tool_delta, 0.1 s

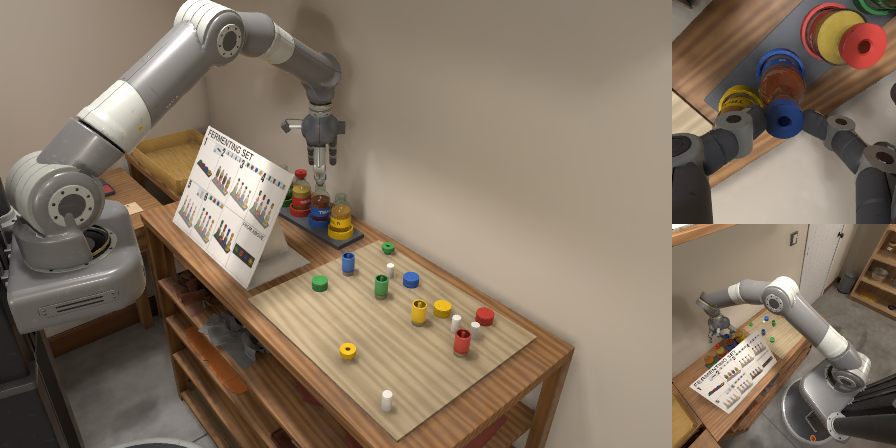R -38 624 1339, 0 100 4, 3 -4 100, 25, tips 0 -25 175, 30 94 177, 0 23 177, -30 95 176. Base. Camera 796, 0 50 86, 100 -1 0

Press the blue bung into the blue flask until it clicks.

R500500505500500500485t500528487i500500500m500457478r500500500 B500500500
